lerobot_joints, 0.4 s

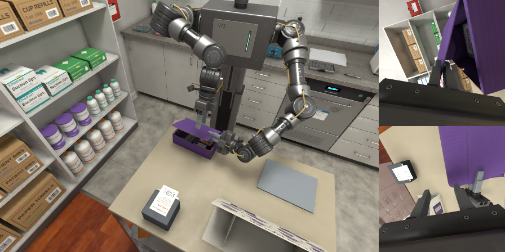R joints 110 -2 -114 91 -69 3 100, 566 -18 272, 29 -4 -96, -95 13 -29, 50. L joints 57 22 -84 62 -44 57 83, 489 13 130, -35 -93 -13, 51 -7 -86, 7. Torso joints 902. Base. Camera 1163 140 895, -65 -23 -72, -34 94 1
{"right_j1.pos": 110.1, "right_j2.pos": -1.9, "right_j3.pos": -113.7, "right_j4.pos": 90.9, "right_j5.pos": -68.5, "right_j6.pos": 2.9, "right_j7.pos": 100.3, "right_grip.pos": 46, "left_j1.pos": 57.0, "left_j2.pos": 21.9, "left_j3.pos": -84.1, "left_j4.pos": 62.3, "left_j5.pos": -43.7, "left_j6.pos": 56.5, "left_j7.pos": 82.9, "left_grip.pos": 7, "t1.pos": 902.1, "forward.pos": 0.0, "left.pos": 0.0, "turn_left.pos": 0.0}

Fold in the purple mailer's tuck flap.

{"right_j1.pos": 106.4, "right_j2.pos": -2.3, "right_j3.pos": -115.3, "right_j4.pos": 90.0, "right_j5.pos": -67.3, "right_j6.pos": -0.3, "right_j7.pos": 100.6, "right_grip.pos": 10, "left_j1.pos": 57.0, "left_j2.pos": 21.9, "left_j3.pos": -84.2, "left_j4.pos": 62.1, "left_j5.pos": -43.5, "left_j6.pos": 56.8, "left_j7.pos": 82.4, "left_grip.pos": 0, "t1.pos": 901.9, "forward.pos": 0.0, "left.pos": 0.0, "turn_left.pos": 0.0}
